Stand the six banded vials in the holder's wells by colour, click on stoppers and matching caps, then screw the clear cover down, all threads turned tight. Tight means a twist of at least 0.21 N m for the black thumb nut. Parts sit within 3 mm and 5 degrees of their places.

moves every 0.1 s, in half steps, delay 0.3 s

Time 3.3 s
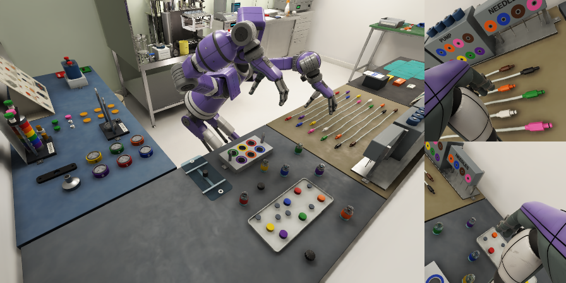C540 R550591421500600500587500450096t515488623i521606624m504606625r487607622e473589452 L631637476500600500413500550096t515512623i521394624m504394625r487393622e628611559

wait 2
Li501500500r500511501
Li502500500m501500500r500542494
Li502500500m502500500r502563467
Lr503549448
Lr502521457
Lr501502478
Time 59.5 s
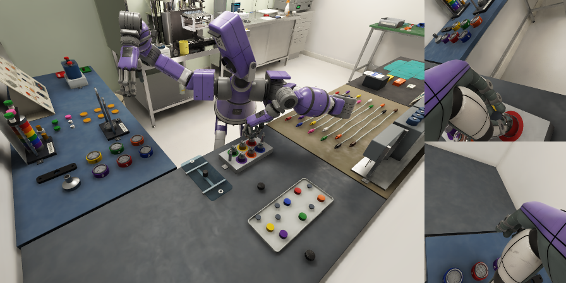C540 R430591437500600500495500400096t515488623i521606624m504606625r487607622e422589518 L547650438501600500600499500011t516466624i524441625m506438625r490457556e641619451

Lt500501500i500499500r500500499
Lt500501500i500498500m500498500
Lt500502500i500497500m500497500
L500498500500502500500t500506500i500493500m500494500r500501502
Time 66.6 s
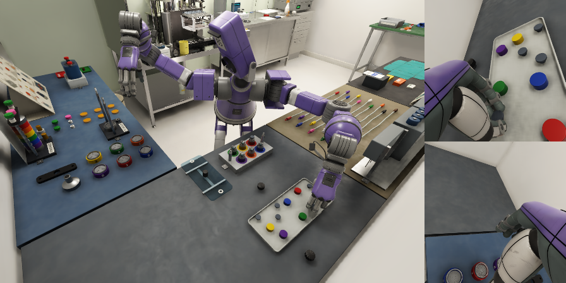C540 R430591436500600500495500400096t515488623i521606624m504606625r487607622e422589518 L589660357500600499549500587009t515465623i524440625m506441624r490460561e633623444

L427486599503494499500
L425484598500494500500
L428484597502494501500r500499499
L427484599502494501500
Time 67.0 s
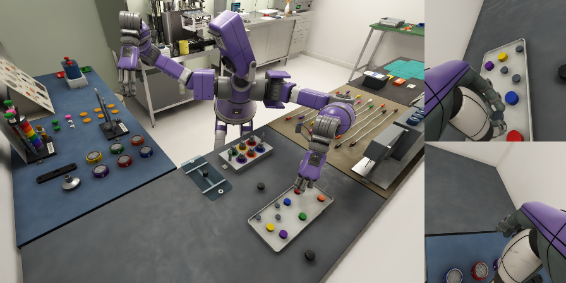C540 R430592437500600500495500400096t515488623i521606624m504606625r487607622e422589518 L578652372500600500546500589009t515465623i524440625m506441624r490459558e638617449

L425484600502494501500e482468492
L425484598502494501500
L426484596502494501500
L425484598502494501500
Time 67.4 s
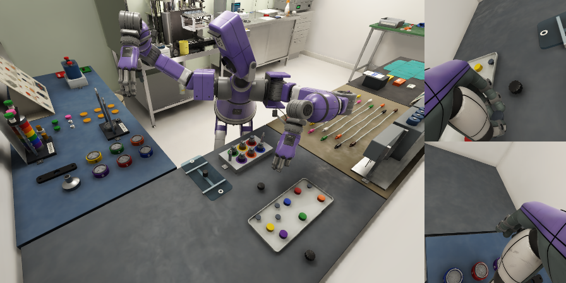C540 R430591437500600500495500400096t515488623i521606624m504606625r487607622e422589518 L560648396500600499541500591009t515465623i524440625m506441624r490458556e638612449

L429486593502494501500
L436490585502494501500e440454477
L450500566502496501500
L470512543
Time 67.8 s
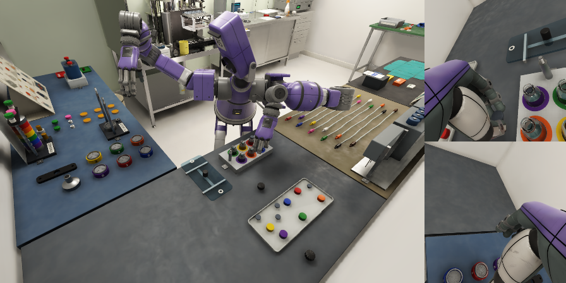C540 R430591437500600500495500400096t515488623i521606624m504606625r487607622e422589518 L547645414500600499537500593009t515465623i524440625m506441624r490458556e631606446

L485514522
L494506506t500485495i498509497m500507498r500499500
hold
L500500500
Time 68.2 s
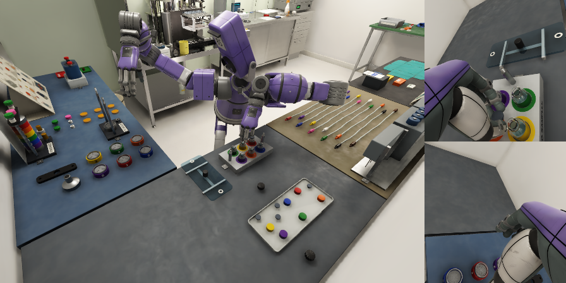C540 R430591437500600500495500400096t515488623i521606624m504606625r487607622e422589518 L536645428500600500534500594009t515465623i524440625m506441624r490458556e621599442

L500500500500498500500t501487495i498507497m500506497
L500506500t501488497i498506498m500505498
L501516503t501489497
L501520503t502488496i499507498
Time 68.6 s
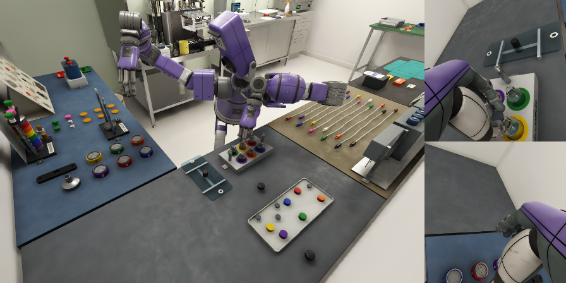C540 R430591437500600500495500400096t515488623i521606624m504606625r487607622e422589518 L536646429500600500534500594010t514465623i524441625m506441625r490457556e620599441

L500518500t501489496i499507498
L500512500t501491497i499506498m500504498
hold
Lt501490497
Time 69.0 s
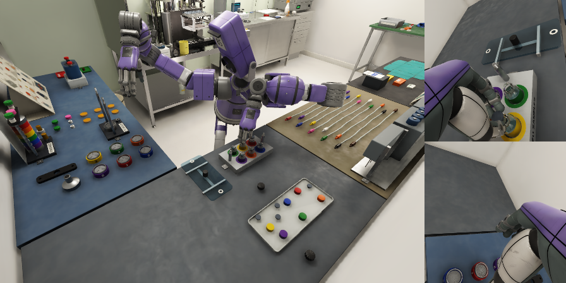C540 R430591437500600500495500400096t515488623i521606624m504606625r487607622e422589518 L536648429500600500534500594010t514466624i523440625m506440625r490457556e619601441

Lt501488496i499507498m500505498
Li499506498
Lt500495499i500503499m500502499
L500500500500498500500t500501500i500500499m500499500
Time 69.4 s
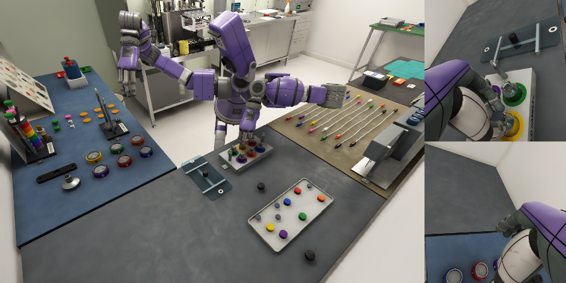C540 R430591437500600500495500400096t515488623i521606624m504606625r487607622e422589518 L536650429500600500534500594011t514466624i523440625m506440625r490457556e619601440

Lt500501500i500499500
Lt500501500i500498500m500498500
Lt500502500i500498500m500498500
L500498500500502500500t500504500i500496500m500496500
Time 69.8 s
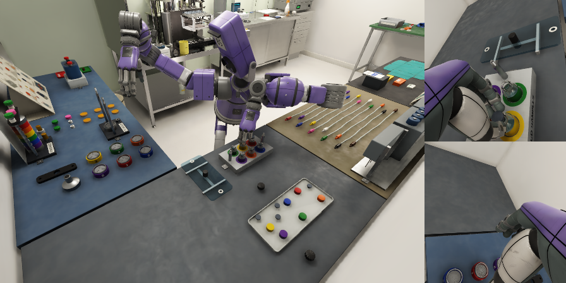C540 R430591437500600500495500400096t515488623i521606624m504606625r487607622e422589518 L536650429500600500533500594012t514467624i523439625m506440625r490457556e619601440

L500492500t501506500i500494500m500493500r500502504
L500484500t501505500r500503506
L499482496r500503507
L497484489t500502500r500501505
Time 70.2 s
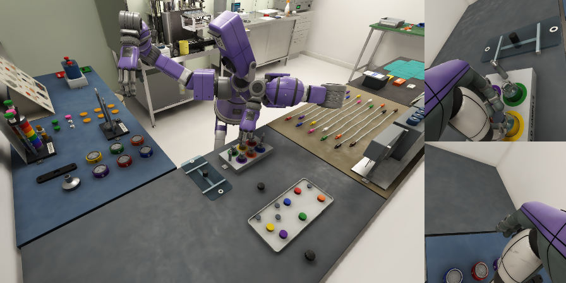C540 R430591437500600500495500400096t515488623i521606624m504606625r487607622e422589518 L536650429500600500533500594018t514470624i523437625m506437625r490457556e619601440

L494490479r500500504
L492496472i500499500
L494504473
L495510482
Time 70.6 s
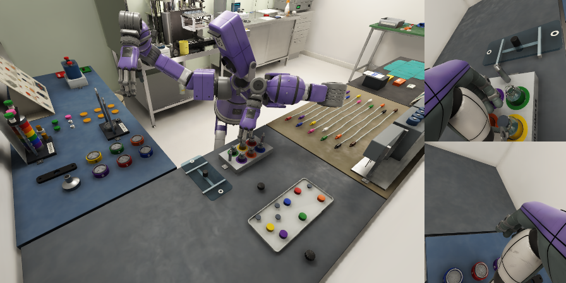C540 R430591437500600500495500400096t515488623i521606624m504606625r487607622e422589518 L535647428500600500534500594028t515475624i523432625m506431625r490460564e619600441

L497516491
L497518495
L500520500e498502499
L500526500i500500501
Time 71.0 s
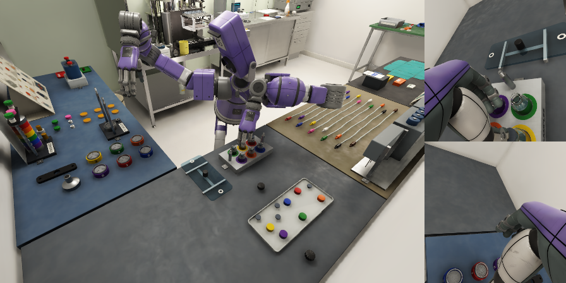C540 R430591437500600500495500400096t515488623i521606624m504606625r487607622e422589518 L534647423500600501534499594029t515475624i523431625m506431625r490460566e618602440

L502526501t501500501
hold
Lt502500502
hold
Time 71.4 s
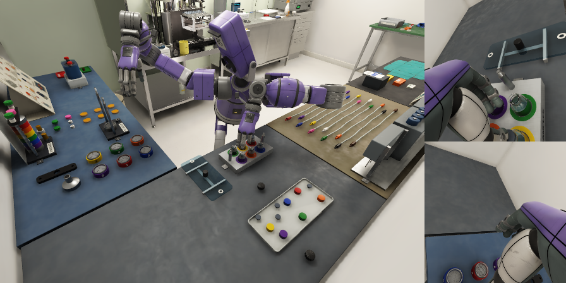C540 R430591437500600500495500400096t515488623i521606624m504606625r487607622e422589518 L534648423500600500534500594030t514476623i523431625m506431625r490460566e618602440

L501526498
Lt503501501
L503526499t503502501i500499499m501499500
L513510493498498499500t503505501i500496499m501496500
L524490484498494499500t503506501i500496500m500496500
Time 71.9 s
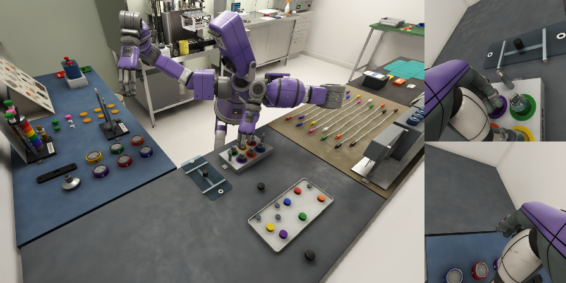C540 R430591437500600500495500400096t515488623i521606624m504606625r487607622e422589518 L534648423500600501534499594029t514475624i523431626m506431625r490460566e618602440

L548486469497486501500t500507501
L571492455497478501500t499503500
L588502446498472499500t498500499
L593508439498472499500t498498499e556516534
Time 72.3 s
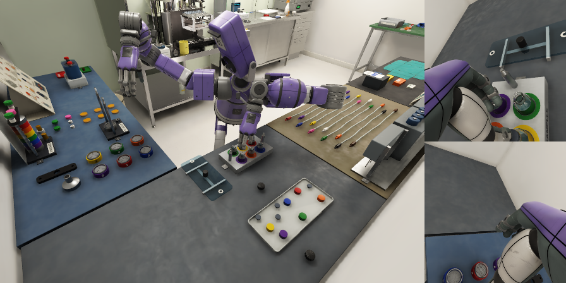C540 R429592436500600500495500400096t515488623i521606624m504606625r487607622e422589518 L536648421500600502532498595036t517479625i523428625m507428625r490460566e620602440

L596512436500470500500
L598512434500468500500
L595512438499470497500
L595510438499470497500
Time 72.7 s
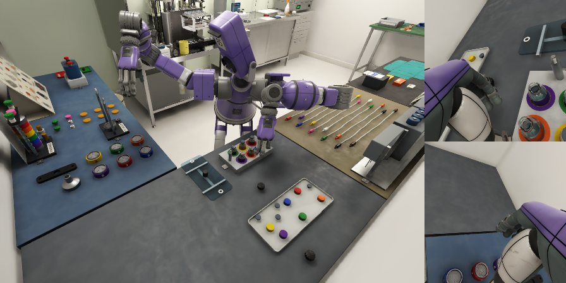C540 R430591437500600500495500400096t515488623i521606624m504606625r487607622e422589518 L552647411500600501515499599039t516480624i523427625m506427625r490460566e631605446

L595510438498470499500e526516523
L598512436498470499500e523510522
L590510440498472499500
L579508447498474499500
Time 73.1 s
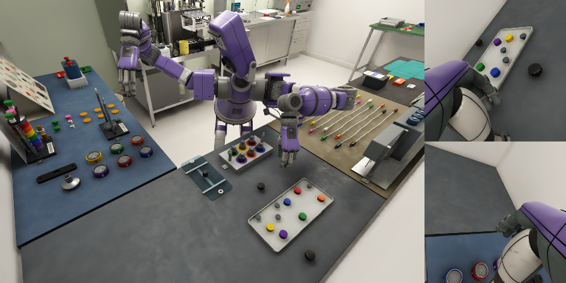C540 R430591437500600500495500400096t515488623i521606624m504606625r487607622e422589518 L575650395500600501490499599038t515480624i523427625m506427625r490460566e642611454

L564508457498478499500
L544506472501486498500
L524504484501492498500
L508502494
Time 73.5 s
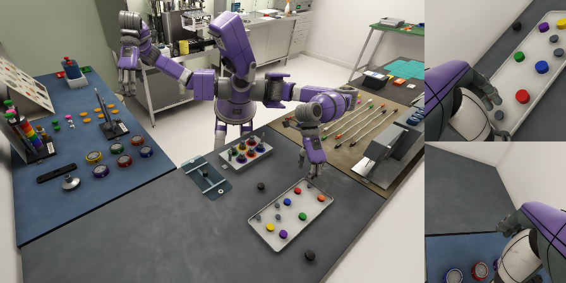C540 R430591437500600500495500400096t515488623i521606624m504606625r487607622e422589518 L592652385499600500472500596038t515480624i523427625m506427625r490460566e644613456

hold
hold
hold
L495512496t500499500i500501500m500501500
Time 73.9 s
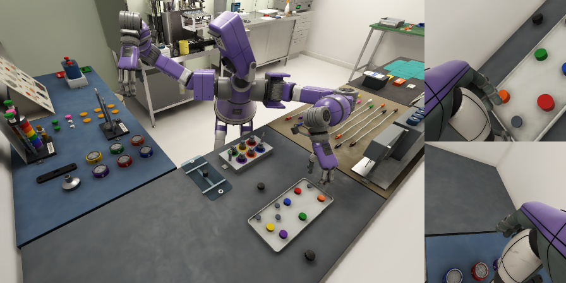C540 R430591437500600500495500400096t515488623i521606624m504606625r487607622e422589518 L598653381500600500465500594038t515480624i523427625m506427625r490460566e644614456

L489526494t500495500i500505500m500505500
L486540491499502502500i500505500
L488544492t500495500i500504500m500504500
L493538496t500496499i500503499e499508497
L496528499t500499500i500501500
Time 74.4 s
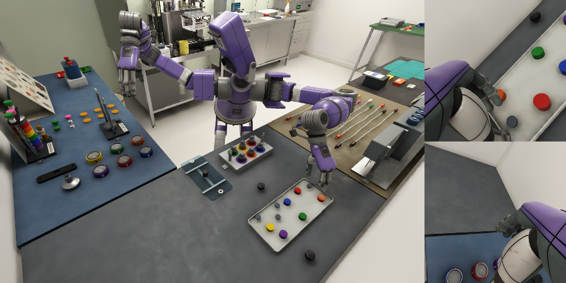C540 R430591437500600500495500400096t515488623i521606624m504606625r487607622e422589518 L597656380500600500465500594032t515477624i523430626m506430625r490460566e644615455

L500514500t500496499i500503499m500502499
Lt501489497i499506499m500506498r500500497
Lt500501500i500499500m500500501r500500501
Lm500498501r500500501
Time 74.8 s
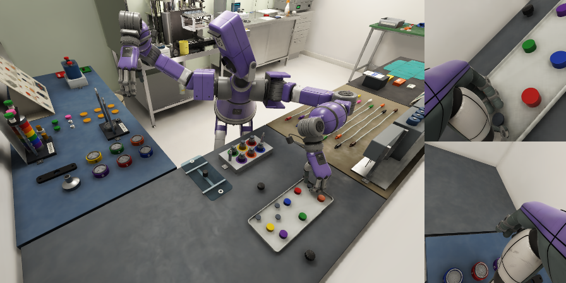C540 R430591437500600500495500400096t515488623i521606624m504606625r487607622e422589518 L595663379500600500466500594025t515473624i523433625m506432625r490460566e643617454

Lt499506502i501498501m500499501
L500500500500498500500t500498501i500503501m500505500
Li500504500m500505500
L500500500500498500500t500495500i500505500m500505500
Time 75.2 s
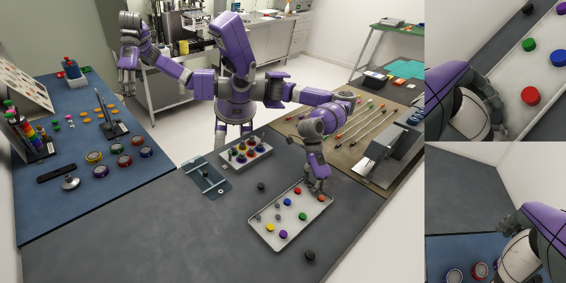C540 R430591437500600500495500400096t515488623i521606624m504606625r487607622e422589518 L595664379499600500466500594024t515472624i523433625m506433625r490460566e643617454

Lt500494499i500504499m500502499
Lt501487496i499507498m500506498r500500497
Lt501483494i499508497m500508496
Lt501487496i499506498m500507497r500500497
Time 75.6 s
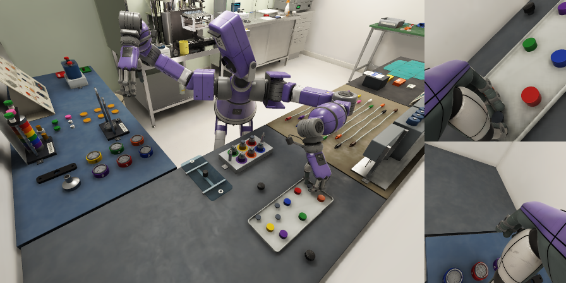C540 R430591437500600500495500400096t515488623i521606624m504606625r487607622e422589518 L595664379499600500465500594015t515469624i524438625m506439625r490460566e643617454

L494486505500498500500i499507498r500500497
L484466512500496500500
L456458526500486500500t501487496r500500497
L424462543500474500500r500499497
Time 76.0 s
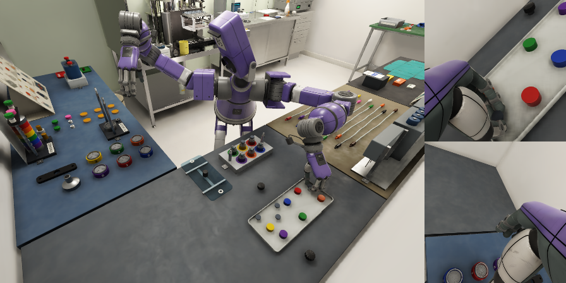C540 R430591437500600500495500400096t515488623i521606624m504606625r487607622e422589518 L595663379499600500465500594010t516465623i524440625m506440624r490460563e643617454

L403470555501466498500t501486495m500507497e432462449
L395476561501462498500i498508497r500499497e417460444
L392478563500462500500r500499498e401450448
L392478563500462500500m499507497e391436459
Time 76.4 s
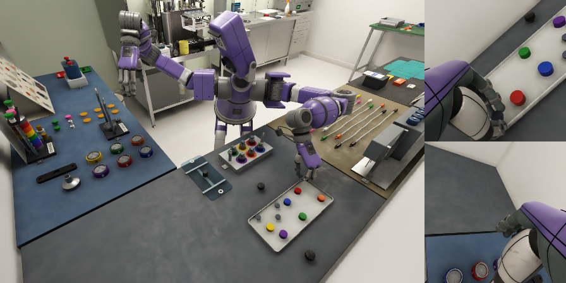C540 R430591437500600500495500400096t515488623i521606624m504606625r487607622e422589518 L584656386499600500453500588010t516465624i524440625m506440624r490459559e639614450

L389478566503460499500r500499499e380430469
L387478565503460499500i499507498r500499499e374430481
L390478564500462500500e371442491
L390478564500462500500e368442507
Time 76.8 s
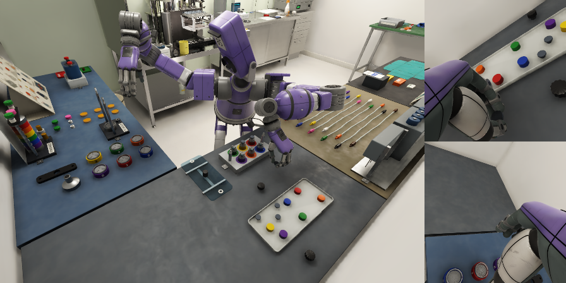C540 R430591436500600500495500400096t515488623i521606624m504606625r487607622e422589518 L562651399500600499430501572010t516465623i523440625m506440624r490458556e620603440

L395480561502462501500e374458513
L403484555502466501500e387478513
L425496544500474500500t500487496
L451508529500484500500
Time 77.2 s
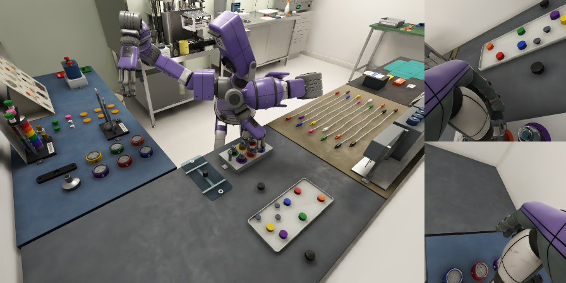C540 R430591436500600500495500400096t515488623i521606624m504606625r487607622e422589518 L539646412501600499413501550010t516465623i524440625m506440624r490457556e592590438

L474512515e477516495
L492506506501498503500t500488496m500506498
Lt500489497i499506498
Lt500490497m500505498
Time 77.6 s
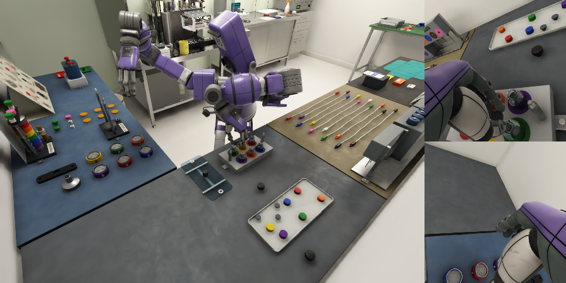C540 R430591437500600500495500400096t515488623i521606624m504606625r487607622e422589518 L525646421501600500406501534010t515465624i524440625m506440624r490457556e573588440

Lt500492497i499505498
L499506497t500493498i499504499m500504499
L497514495
L499518497t501490497i499505498m500505498
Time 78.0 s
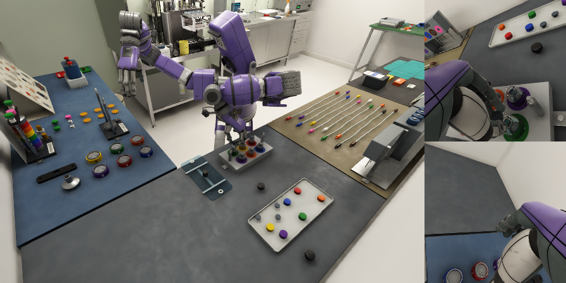C540 R430591437500600500495500400096t515488623i521606624m504606625r487607622e422589518 L525646421500600500406500534010t515466624i524440625m506440625r490457556e573589439

L499516497t501491497i499505498
L500510500i499504499m500504498
L500504500i499504499
Lt501489497i499506498m500505498
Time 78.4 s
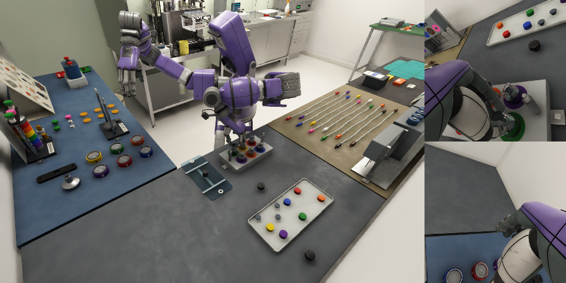C540 R430591437500600500495500400096t515488623i521606624m504606625r487607622e422589518 L524649420500600500406500534011t515466624i523441625m506440625r490457556e572591438

hold
Lt501490497i499506498
Lt500495499i499502499m500502499
Lt500500499i500499500m500499500
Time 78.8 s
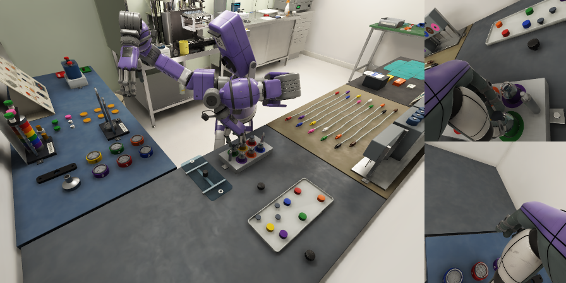C540 R430591437500600500495500400096t515488623i521606624m504606625r487607622e422589518 L524650420500600500406500534011t515466624i524440625m506440625r490457556e572591438

L500500500500498500500t500501500i500499500
Lt500501500i500498500m500498500
L500500500500500500500t500502500i500498500m500498500
L500500500500502500500t500504500i500496500m500496500
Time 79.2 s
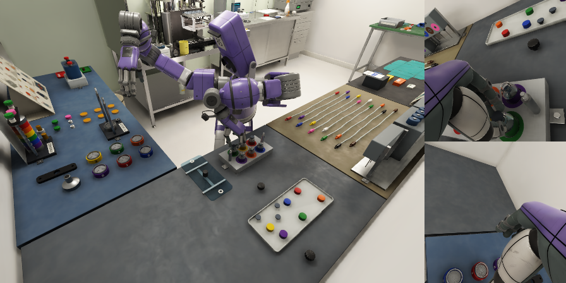C540 R430591437500600500495500400096t515488623i521606624m504606625r487607622e422589518 L524650420500600500406500534013t515467624i524439625m506439625r490457556e572591438

L500492500t500506500i500494500m500494500r500502504
L500484500t500506500r500501505
L504482499r500501505
L511486497r500501506e510482509
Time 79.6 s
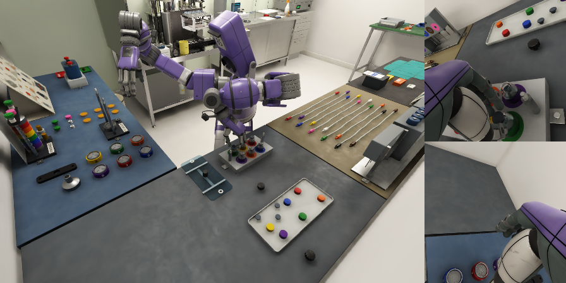C540 R430591437500600500495500400096t515488623i521606624m504606625r487607622e422589518 L524650420500600500406500534020t515470624i524435625m506435625r490457556e572591438

L521490494i500499500m501499500r500501505e517474514
L529496494r500501504e524478510
L527502494e524490503
L518510495
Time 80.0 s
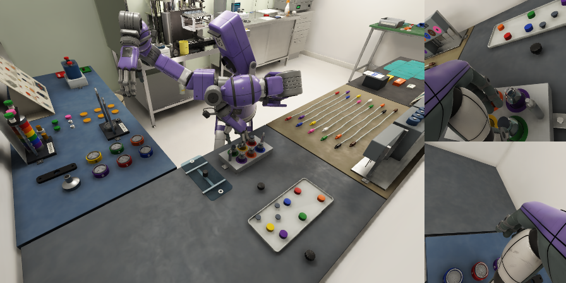C540 R430591436500600500495500400096t515488623i521606624m504606625r487607622e422589518 L526647420500600500406500534028t515475624i524432625m506431625r490459563e573589439

L509516497
L504518499
L500520500t500500501
L500524500t500500501
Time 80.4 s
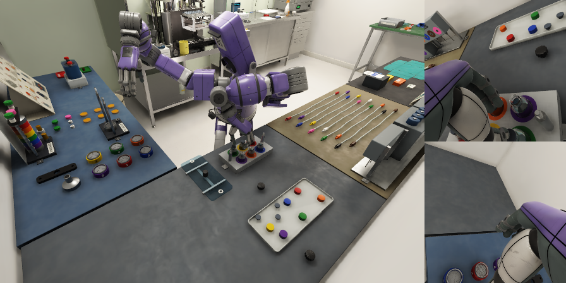C540 R430591437500600500495500400096t515488623i521606624m504606625r487607622e422589518 L531648419500600500406500534029t515475624i524431625m507431625r490460566e578586440

L501526498t500501501
hold
hold
L500498500501500496500t501504501i500498500m500498500
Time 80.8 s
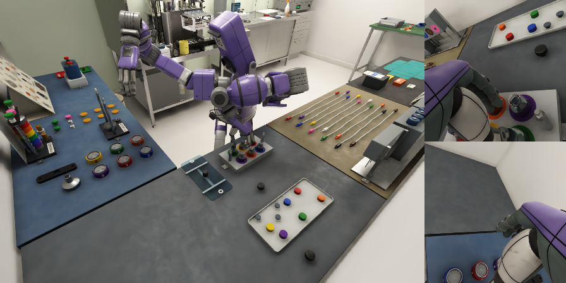C540 R430591437500600500495500400096t515488623i521606624m504606625r487607622e422589518 L531648419498600499406499534029t515475624i524431625m507431625r490460566e579587440

L500472500501500498500t501507501i500496500m500496500
L499450497t500506501
L500444500t500502500
L499454502501500496500
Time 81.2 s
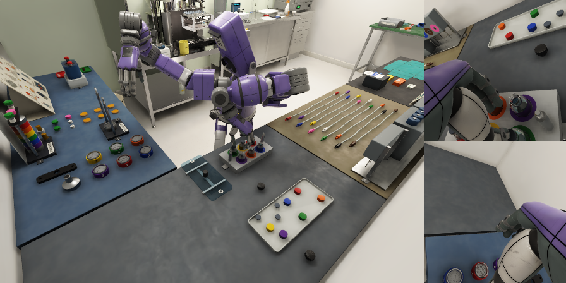C540 R430592436500600500495500400096t515488623i521606624m504606625r487607622e422589518 L531647419498600500406498534032t515477624i524430625m507430625r490460566e579587440

L500468500e494482513
Lt500499500
L500494500
hold
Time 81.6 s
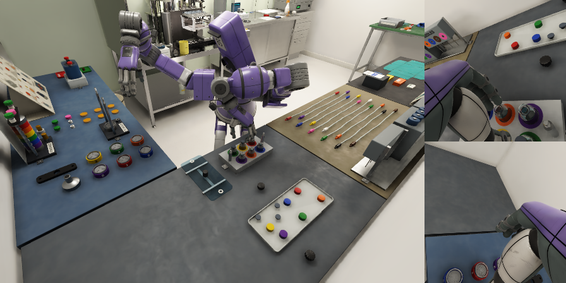C540 R430591437500600500495500400096t515488623i521606624m504606625r487607622e422589518 L531637419500600500406499534038t515480625i524427625m507427625r490460566e579583442

hold
B502498500
B506492499
B512484498
B518476497
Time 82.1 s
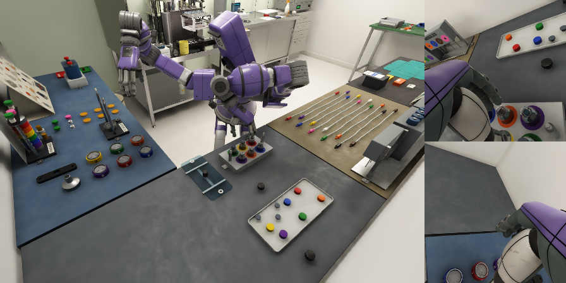C540 R430591437500600500495500400096t515488623i521606624m504606625r487607622e422589518 L531636419500600500406500534038t515480625i524427625m507427625r490460566e579582443

B522471497
B524469497
B523470497
B519475497
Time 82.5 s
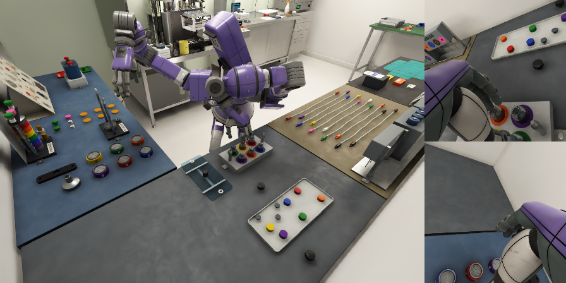C540 R423591433500600500495500400096t515488623i521606624m504606625r487607622e416589515 L524636415500600500406500534038t515480625i524427625m507427625r490460566e572582439

B513483498
B506492499
hold
hold
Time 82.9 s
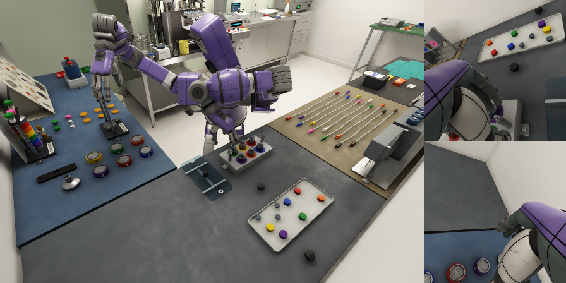C540 R409592425500600500494500400096t515488623i521606624m504606625r487607622e403589507 L510636406500600500406500535038t515480625i524427625m507427625r490460566e559582430

hold
hold
hold
hold
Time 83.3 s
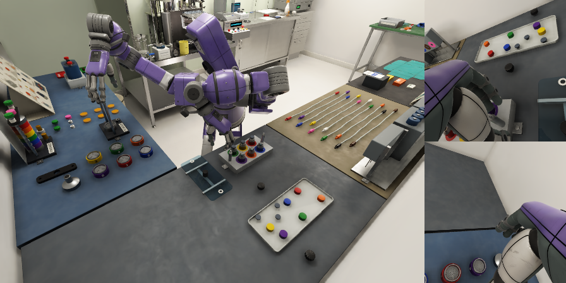C540 R407591424500600500494500400096t515488623i521606624m504606625r487607622e401589506 L508636405500600500406500535038t515480625i524427625m507427625r490460566e556582428

L516506482
L535512461
L558520436
L571524422
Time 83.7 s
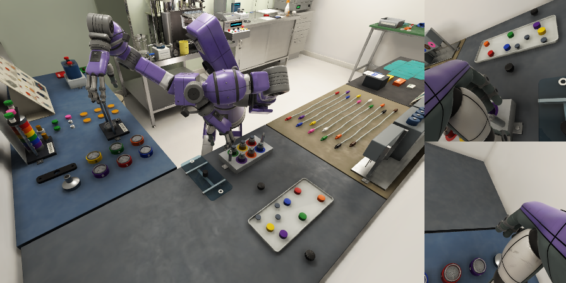C540 R407591424500600500494500400096t515488623i521606624m504606625r487607622e401589506 L508636405500600500406500535038t515480625i524427625m507427625r490460566e556582428

L581526410
L581528408498498499500e550524488
L585528403e545526489
L584528405e539528489
